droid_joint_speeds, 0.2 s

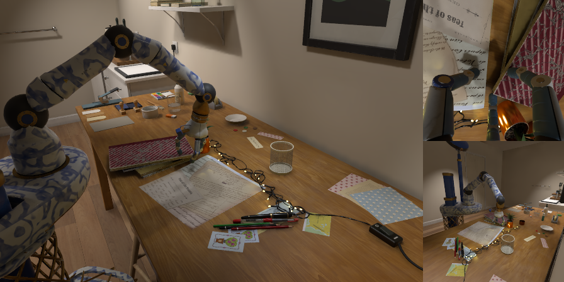R joints 44 54 -9 80 18 62 -96, 408 -350 793, -4 28 -96, 82 56 13, 59, tips 0 -37 147, 32 18 147, -34 18 147. Torso joints 499. Camera -615 -768 1349, 87 28 -42, 29 -96 -4

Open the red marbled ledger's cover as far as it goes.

[0.00, -0.09, -0.02, 0.22, 0.02, -0.12, -0.07, 0.59, 0.000, 0.000, 0.000, 0.000, 0.000, 0.000, 0.007, -0.004, -0.005, 0.002]
